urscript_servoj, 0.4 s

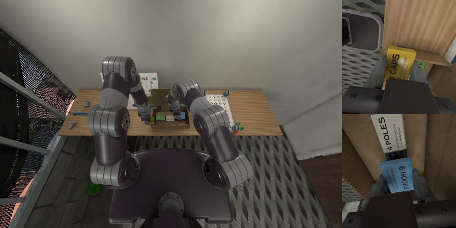R joints -24 65 22 66 -23 36 -47, 481 -61 65, -1 -25 -97, 100 0 -1, 53. L joints -5 45 17 110 0 8 95, 401 159 135, -1 0 -100, 100 0 -1, 48. Torso joints 845. Base. Head 0 60. Camera 11 1 903, 50 0 -87, 0 -100 0
servoj([-0.4119, 1.1414, 0.3780, 1.1483, -0.4026, 0.6256, -0.8142]) # right
rq_move(111) # right
servoj([-0.0887, 0.7885, 0.2970, 1.9168, -0.0013, 0.1436, 1.6603]) # left
rq_move(124) # left
set_torso([0.845])
set_base([0.000, 0.000, 0.0000])
set_head([0.0013, 1.0484])

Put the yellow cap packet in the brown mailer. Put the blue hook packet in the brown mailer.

servoj([-0.4127, 1.2078, 0.3777, 1.0981, -0.4205, 0.6063, -0.7932]) # right
rq_move(50) # right
servoj([-0.0887, 0.7883, 0.2972, 1.9173, -0.0003, 0.1435, 1.6593]) # left
rq_move(151) # left
